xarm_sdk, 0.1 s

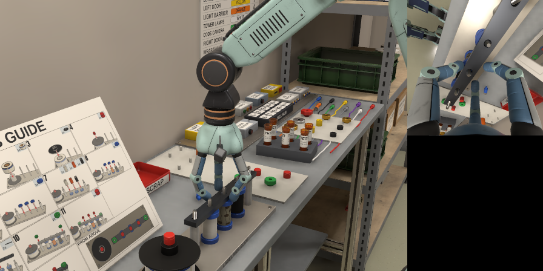R 379 92 91, -1 1 -100, 100 2 -1, 42, tips 0 -32 147, 23 13 147, -25 14 147. Base. Camera -57 858 543, 49 -80 -35, -85 -52 0
arm.set_servo_cartesian([378.8, 92.3, 91.4, -179.7, -0.3, 90.9])
arm.set_gripper_position(252)
arm.move_thumb(0.0, -32.4, 146.8)
arm.move_index(22.8, 13.1, 146.9)
arm.move_middle(-24.6, 14.3, 146.6)
base.move(0.0, 0.0, 0.0)

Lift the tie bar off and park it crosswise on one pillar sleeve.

arm.set_servo_cartesian([379.0, 92.3, 91.6, -179.7, -0.3, 90.9])
arm.set_gripper_position(215)
arm.move_thumb(0.0, -32.8, 146.7)
arm.move_index(17.8, 10.1, 146.9)
arm.move_middle(-20.6, 12.2, 146.6)
base.move(0.0, -0.2, 0.0)
